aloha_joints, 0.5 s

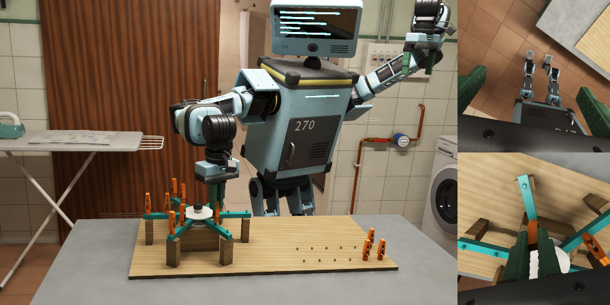R joints 74 76 -53 78 -98 97 -9, 428 -604 1025, 0 0 -100, 15 -99 0, 11. L joints 143 28 -85 82 124 -116 63, 404 154 1373, 0 0 -100, 0 -100 0, 110. Torso joints 493. Base. Camera 1293 -1052 1445, -84 47 -27, 47 88 4
[2.492, 0.494, -1.489, 1.433, 2.164, -2.020, 1.107, 1.00, 1.293, 1.334, -0.927, 1.367, -1.716, 1.685, -0.165, 0.10, 0.493, 0.000, 0.000, 0.000]

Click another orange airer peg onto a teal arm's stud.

[2.492, 0.488, -1.490, 1.427, 2.163, -2.020, 1.106, 1.00, 1.265, 1.331, -0.936, 1.356, -1.716, 1.647, -0.172, 0.00, 0.493, 0.000, 0.000, 0.000]
